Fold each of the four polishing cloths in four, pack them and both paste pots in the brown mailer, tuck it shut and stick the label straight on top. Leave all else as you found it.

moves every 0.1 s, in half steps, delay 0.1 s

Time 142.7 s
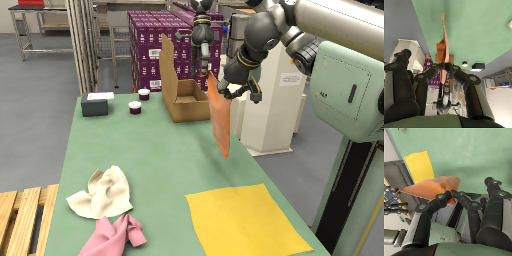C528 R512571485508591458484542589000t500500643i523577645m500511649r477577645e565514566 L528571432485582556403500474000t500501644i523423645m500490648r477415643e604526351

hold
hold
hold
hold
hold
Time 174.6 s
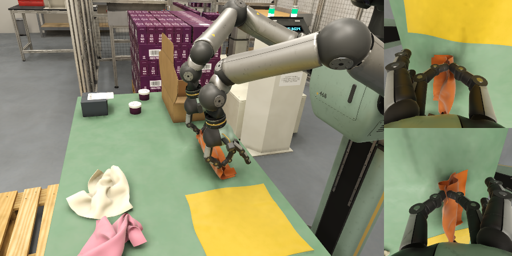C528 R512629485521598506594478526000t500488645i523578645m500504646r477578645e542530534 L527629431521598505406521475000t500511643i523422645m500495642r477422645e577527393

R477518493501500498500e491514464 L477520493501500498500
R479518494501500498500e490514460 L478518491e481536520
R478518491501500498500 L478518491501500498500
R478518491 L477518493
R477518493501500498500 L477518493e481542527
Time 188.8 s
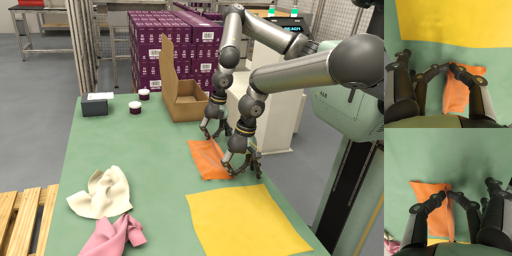C528 R524638489490599497596510526000t500488645i523578645m500504646r477578645e545535556 L539638433490599497404489474000t500511643i523422645m500495642r477422645e579532378

R495492496 L494490498
R483484493501500503500 L485482494
R473474491e501484486 L473474491501500503500
R466468488e501482486 L465468490
R464464488499500502500e501484486 L461464489499500502500
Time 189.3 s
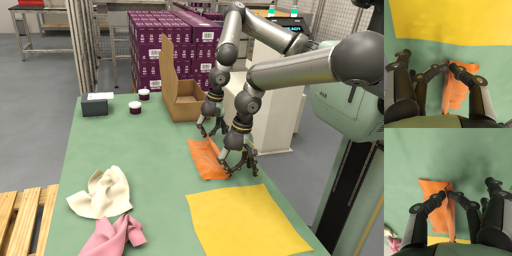C528 R519635488489599497596511526000t500488645i523578645m500504646r477578645e546534554 L534634432489599497404489474000t500511643i523422645m500495642r477422645e580530378

R463464490 L463466490499500502500
R462464491499500502500 L464464488
R463462490500500504500 L464462488499500504500
R466462488 L466462488
R466460488 L465462490
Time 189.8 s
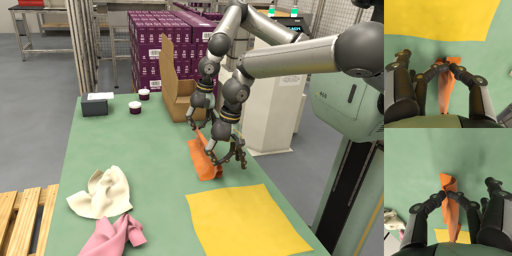C528 R508625485487599497596513526000t500488645i523578645m500504646r477578645e546529551 L524625429487599496404487475000t500511643i523422645m500495642r477422645e581527380

R466462488499500504500 L465464490499500504500
R461464489 L463466490
R461470489499502504500 L461468489500500504500
R458472487 L458470487500500504500e497492523
R458476487500500504500 L458476485499500504500
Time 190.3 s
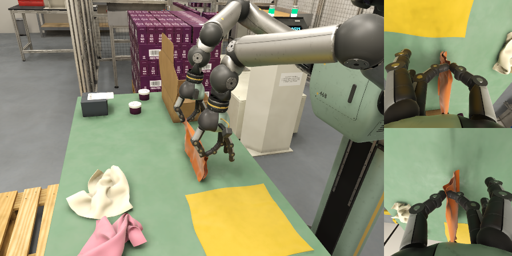C528 R496615482485599496596516525000t500488645i523578645m500504646r477578645e546526545 L511615426484599496405484475000t500511643i523422645m500495642r477422645e581523385

R456476487500500506500e496490466 L456476487498500506500
R456478487498500506500 L456480487500500506500
R458482487498500506500 L457482485500500506500
R465488490500500504500 L466488488499500504500
R475490492500500504500 L475492492499500504500
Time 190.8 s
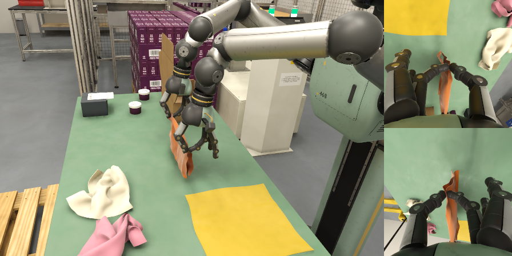C528 R484610478481598495595520525000t500488645i523578645m500504646r477578645e545525538 L499610422481598495405480475000t500511643i523422645m500495642r477422645e579523391

R489494496 L487494495
hold
hold
hold
hold
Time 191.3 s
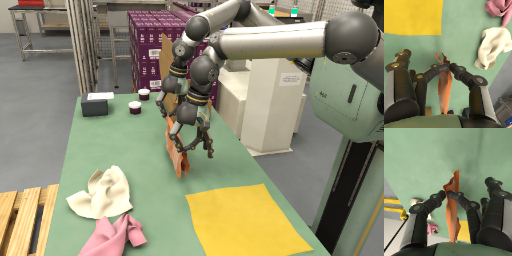C528 R482610478480598495594521525000t500488645i523578645m500504646r477578645e545525537 L497609422479598494406479475000t500511643i523422645m500495642r477422645e579524392

hold
hold
R503498499
hold
hold
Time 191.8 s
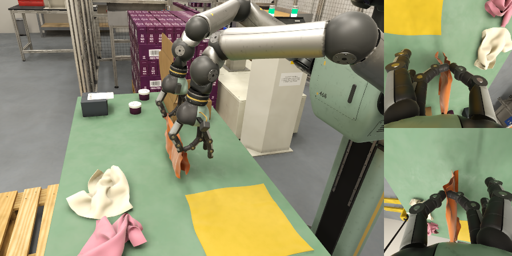C528 R482610478479598495594521525000t500488645i523578645m500504646r477578645e545525537 L497609422479598494406479475000t500511643i523422645m500495642r477422645e579524392

hold
hold
hold
hold
hold
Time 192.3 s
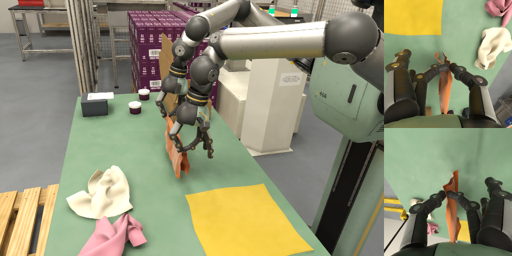C528 R482610478480598495594521525000t500488645i523578645m500504646r477578645e545525537 L497609422479598494406479475000t500511643i523422645m500495642r477422645e579524392

hold
hold
hold
hold
hold
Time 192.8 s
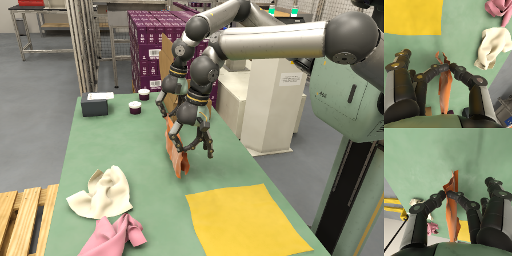C528 R482610478480598495594521525000t500488645i523578645m500504646r477578645e545525537 L497609422479598494406479475000t500511643i523422645m500495642r477422645e579524392

hold
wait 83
R516496502501500496500 L516498504501500496500
R531494508501500492500 L531496508503500493500
R547492512503500488500 L548492510503500488500
R559490515503500486500 L559490513504500484500
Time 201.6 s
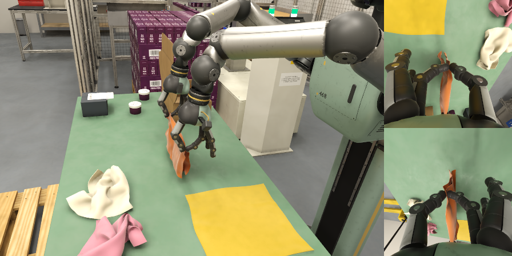C528 R485610479483598495595518525000t500488645i523578645m500504646r477578645e545524538 L500609423482598496405482475000t500511643i523422645m500495642r477422645e579523391

R563490515504500484500 L565490515504500484500
R563492515505500483500 L565492515504500484500
R562494516506500485500 L563494515504500484500
R562494516506500485500e510486506 L563496515504500484500
R563494515504500484500e516476502 L563496515504500484500
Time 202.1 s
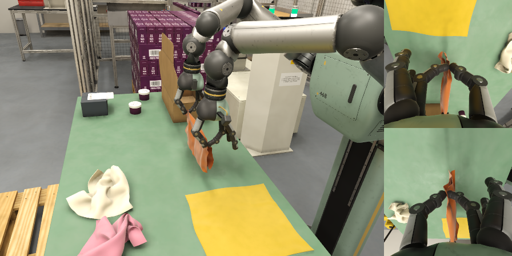C528 R501608483496600499597504526000t500488645i523578645m500504646r477578645e548522542 L517607427496600499403496475000t500511643i523422645m500495642r477422645e582520387

R565496515504500484500e514478503 L565496515504500484500e512484498
R567498516504500484500e510490508 L565498515504500484500e514478501
R564498517504500484500 L562498516504500484500e510488496
R562500516504500484500e507496509 L562500516504500484500
R562500516504500484500e513484505 L563500515504500484500
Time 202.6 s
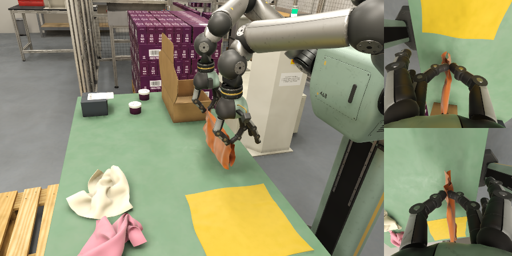C528 R520607488512599503596488525000t500488645i523578645m500504646r477578645e552517547 L536607432512599503404512475000t500511643i523422645m500495642r477422645e586516384

R563500515504500484500e512486507 L565500515504500484500
R565498515503500486500 L567500516505500487500
R565500515503500486500 L565502515503500486500
R562502516503500486500 L563502515503500486500
R562502516503500486500 L562502516503500486500
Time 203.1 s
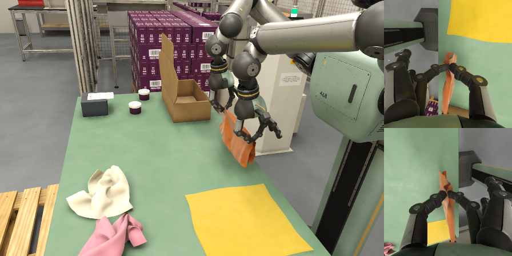C528 R536608492523597506594476525000t500488645i523578645m500504646r477578645e555516551 L551608436523597506406524475000t500511643i523422645m500495642r477422645e587517379

R562502516503500486500 L562504516503500486500
R565506515503500486500e502504512 L565506515505500487500
R563512515505500487500 L563510515505500487500
R559520513504500489500 L559520513503500486500
R551528512503500488500 L551528512503500488500
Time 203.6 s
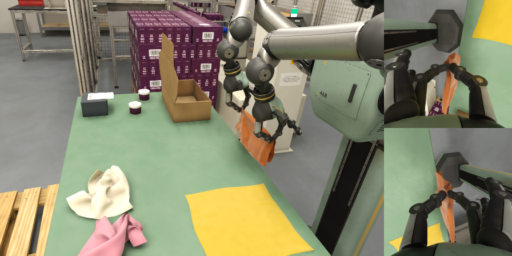C528 R555610497536593510590463524000t500488645i523578645m500504646r477578645e555519557 L570610441536593509410537476000t500511643i523422645m500495642r477422645e587523373

R535532510 L533532509
R516528504500500496500 L516530504501500496500
R501520498 L501520498
R487510495501500498500 L487510495
R477508493 L478508491e496498511
